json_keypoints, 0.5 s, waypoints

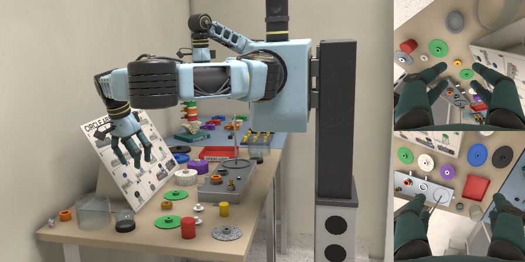R 363 -299 322, 1 0 -100, 34 -94 0, 112, tips 19 -66 131, 19 66 131, -19 66 131, -19 -66 131. L 421 190 180, -11 -23 -97, 90 -44 0, 42, tips 19 29 131, 19 -29 131, -19 -29 131, -19 29 131. Base. Camera -75 1166 506, 30 -93 -23, -95 -29 -5
{"right": {"points": [362.1, -298.9, 442.4, 340.5, -236.6, 322.4, 385.0, -360.6, 322.4], "thumb": [18.6, -65.9, 131.1], "index": [18.6, 65.7, 131.2], "middle": [-18.6, 65.7, 131.2], "ring": [-18.6, -65.7, 131.2]}, "left": {"points": [434.8, 217.5, 296.2, 449.3, 176.8, 180.0, 393.7, 204.1, 180.0], "thumb": [18.6, 29.3, 130.9], "index": [18.6, -28.8, 131.4], "middle": [-18.6, -28.9, 131.3], "ring": [-18.6, 28.7, 130.6]}, "base": [0.0, 0.0, 0.000]}

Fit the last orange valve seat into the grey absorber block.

{"right": {"points": [362.3, -299.0, 442.5, 340.6, -236.6, 322.6, 385.1, -360.6, 322.4], "thumb": [18.6, -65.8, 131.2]}, "left": {"points": [495.5, 266.3, 281.8, 533.3, 234.0, 168.4, 472.7, 222.8, 168.1], "thumb": [18.6, 28.7, 131.7], "index": [18.6, -29.1, 130.6], "middle": [-18.6, -28.9, 130.5], "ring": [-18.6, 29.1, 130.6]}, "base": [-0.3, 0.1, 0.000]}
